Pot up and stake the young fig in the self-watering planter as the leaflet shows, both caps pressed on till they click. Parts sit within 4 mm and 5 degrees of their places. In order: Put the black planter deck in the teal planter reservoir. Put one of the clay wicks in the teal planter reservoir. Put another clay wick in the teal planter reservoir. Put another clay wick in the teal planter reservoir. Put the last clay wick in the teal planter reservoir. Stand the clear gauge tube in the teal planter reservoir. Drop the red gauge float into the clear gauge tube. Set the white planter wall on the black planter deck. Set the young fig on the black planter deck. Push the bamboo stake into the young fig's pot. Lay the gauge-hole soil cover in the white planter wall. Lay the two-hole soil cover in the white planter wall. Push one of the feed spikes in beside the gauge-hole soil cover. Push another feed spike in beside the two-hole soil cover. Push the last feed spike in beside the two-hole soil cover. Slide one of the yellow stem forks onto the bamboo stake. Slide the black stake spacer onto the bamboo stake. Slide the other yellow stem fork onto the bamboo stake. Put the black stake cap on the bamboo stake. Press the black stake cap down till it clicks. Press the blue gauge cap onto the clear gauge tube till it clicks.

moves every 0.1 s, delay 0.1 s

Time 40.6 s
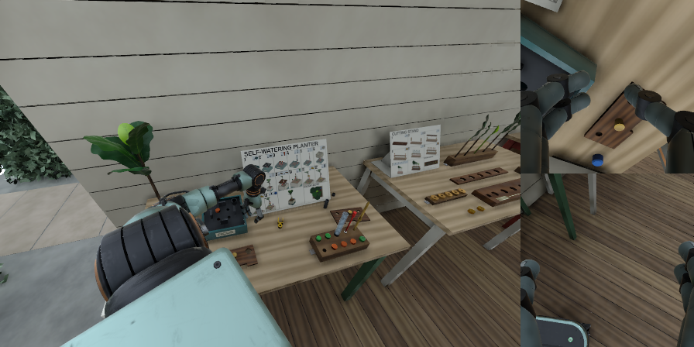C539 R587661218558563552572489431126t500425646i512574647m488574647e499602133 L493671384495600493572499431032t500525646i512476646m488476647e436604334 E553539

L552502480500510499500
L552500481500510499500
L551500482500509499500
L552500482501510499500
L552500483501510498500
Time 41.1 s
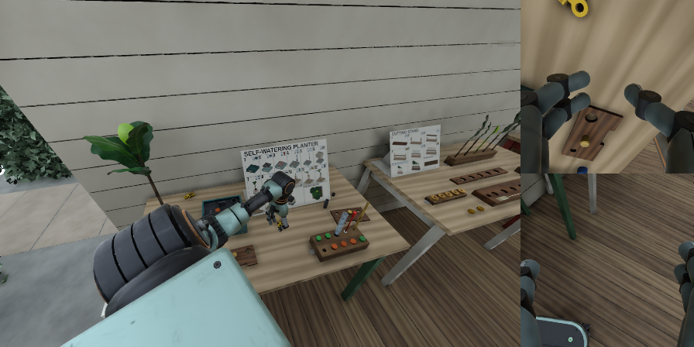C539 R587661218558563552572489431126t500425646i512574647m488574647e499602134 L520671374495600494559498419032t500525646i512476646m488476647e461619326 E553539

L551500484501509498500
L552500484501509499500
L553499484502509499500
L552499485502508498500
L552500485502508498500
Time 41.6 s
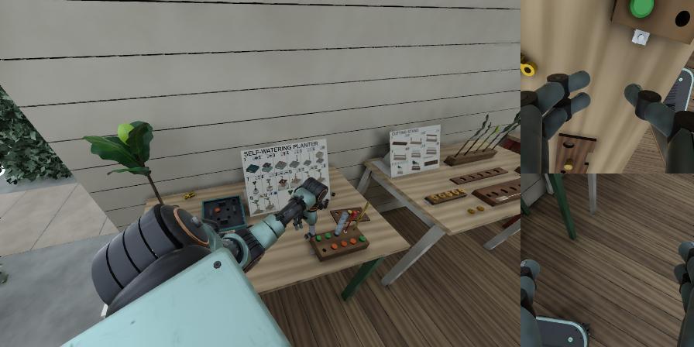C539 R587661218558563552572490431126t500425646i512574647m488574647e499602134 L547670366497600496545498411032t500525646i512476646m488476647e487622318 E553539

L551501486501508498500
L548502487501508498500
L543503488502507498500
L536505490502506499500
L528508492501505499500
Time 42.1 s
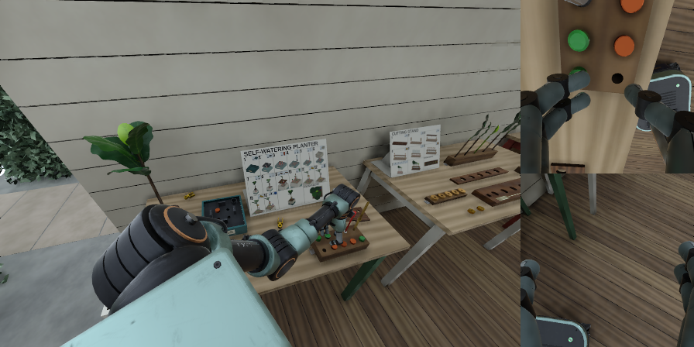C539 R587661218558563552572490431126t500425646i512574647m488574647e499602134 L572671359499600499532499405032t500525646i512476646m488476647e508615312 E553539

L521511495501505499500
L510514498501503499500
L503515499
L499512499
hold
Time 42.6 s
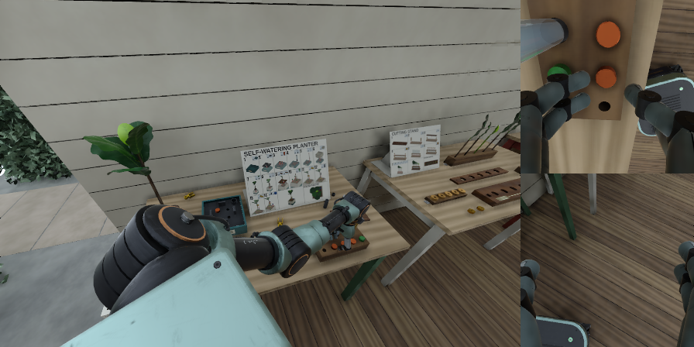C539 R587661218558563552572490431126t500425646i512574647m488574647e499602134 L579677358499600500527500404032t500525646i512476646m488476647e515610312 E553539

hold
hold
L500508500
L500516500
L500517500
L500513500500500499500
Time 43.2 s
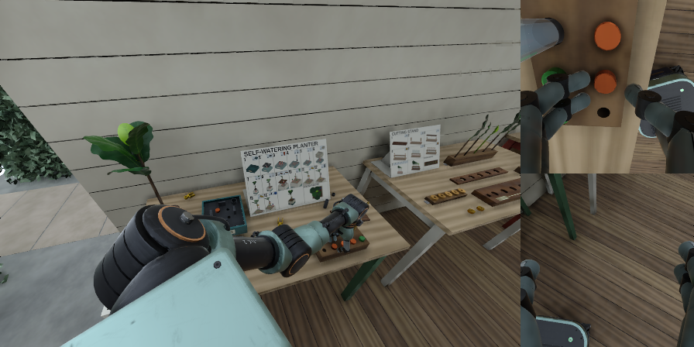C539 R587661218558563552572490431126t500425646i512574647m488574647e499602134 L580681357500600500527500404032t500525646i512476646m488476647e516610312 E553539

L499508500
hold
L499502499
Lm500499500
Lt500495499i500504500m500504500
Lt500494499
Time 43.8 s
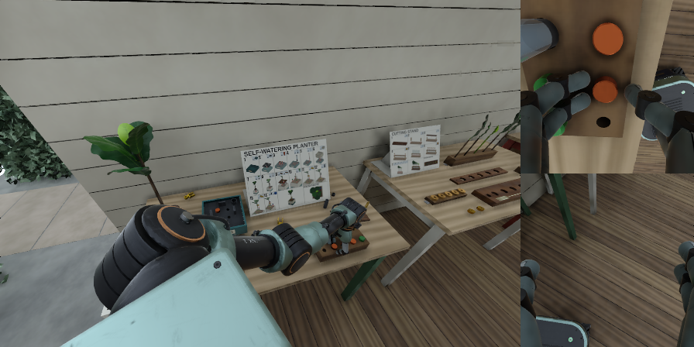C539 R587661218558563552572490431126t500425646i512574647m488574647e499602134 L580684358500600500527500404032t500525646i512476646m488476646e516609313 E553539

Lt500495500i500504500m500504500
Lt500496500i500504500m500505500
Lt500501500i500504500
Li500504500m500504500
Li500504500m500504500
